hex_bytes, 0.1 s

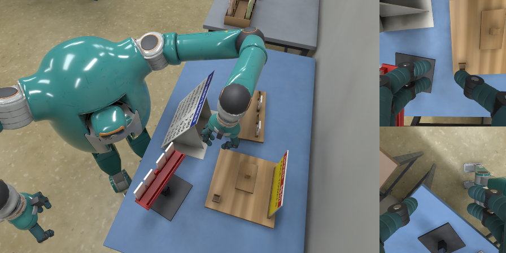R -398 715 144, 0 100 2, -49 -2 87, 60, tips 0 -39 145, 12 38 147, -12 38 147. L 87 684 369, -7 100 5, 90 9 -43, 28, tips 0 23 145, 12 -22 147, -12 -22 146. Base. Camera 959, 0 85 53, 100 0 0

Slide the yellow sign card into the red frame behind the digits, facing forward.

80080080080080080084480080080080080080080080080087D9128227F47F97CAC83800800800800800800800800800800800800
